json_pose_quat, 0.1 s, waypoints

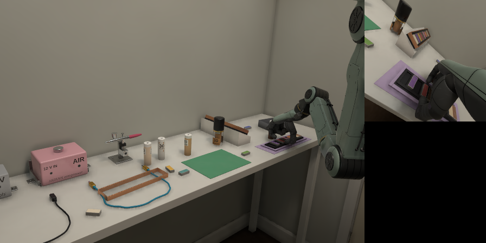R 378 -322 796, 0 -9 -100, 96 -29 3, 27, tips 22 24 129, 22 88 130, 8 52 89, -13 48 80. Base. Camera 14 966 1280, 55 -78 -31, -81 -58 3
{"arm": {"position": [0.378, -0.322, 0.796], "rotation": [0.036, 0.803, 0.595, -0.026], "gripper": 0.027, "thumb": [0.022, 0.024, 0.129], "index": [0.022, 0.088, 0.130], "middle": [0.008, 0.052, 0.089], "ring": [-0.013, 0.048, 0.080]}, "base": [0.000, 0.000, 0.000]}

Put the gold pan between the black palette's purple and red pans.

{"arm": {"position": [0.378, -0.322, 0.811], "rotation": [0.037, 0.803, 0.595, -0.026], "thumb": [0.022, 0.025, 0.129], "index": [0.022, 0.088, 0.131], "ring": [-0.014, 0.049, 0.079]}}
